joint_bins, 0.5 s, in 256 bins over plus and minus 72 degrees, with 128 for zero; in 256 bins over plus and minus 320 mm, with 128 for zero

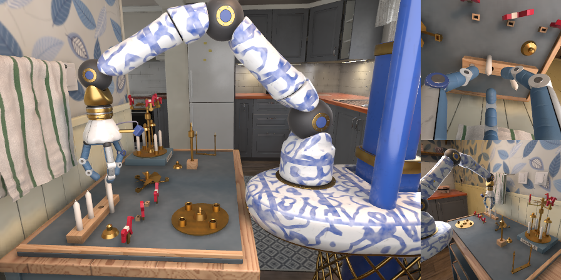R joints -10 38 -6 80 4 61 -63, 597 56 945, 1 0 -100, 41 91 0, 38, tips 0 -30 147, 22 13 146, -22 13 146. Torso joints 517. Camera 321 668 1191, 1 -97 -25, -100 -1 -1

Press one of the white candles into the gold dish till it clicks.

128 128 128 128 128 128 128 70 128 129 128 129 128 128 127 128 128 128
